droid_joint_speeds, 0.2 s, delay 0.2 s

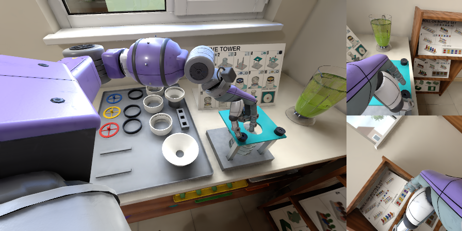R joints -38 16 4 130 66 41 43, 264 -315 94, 98 21 0, 21 -98 0, 96, tips 15 -12 123, 21 106 124, 4 106 125, -13 107 122. L joints 92 68 -65 124 82 -49 52, 456 111 191, -20 -55 -81, -97 25 7, 21, tips 15 -22 125, 15 -72 126, 6 -43 74, -10 -40 66. Torso joints 399. Base. Head 50 46. Camera 149 61 499, 45 53 -72, 76 -65 0

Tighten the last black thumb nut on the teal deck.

[0.00, 0.00, 0.00, 0.00, 0.00, 0.00, 0.00, 0.00, 0.000, 0.000, 0.000, 0.000, 0.000, 0.000, 0.000, 0.000, 0.000, 0.000, 0.000, 0.000, 0.20, -0.25, -0.05, 0.26, -0.58, -0.83, 0.99, 0.78, 0.000, 0.000, 0.000, 0.000, 0.000, 0.000, 0.000, 0.000, 0.000, 0.000, 0.000, 0.000, 0.000, 0.000, 0.000, 0.00, 0.00, 0.00]
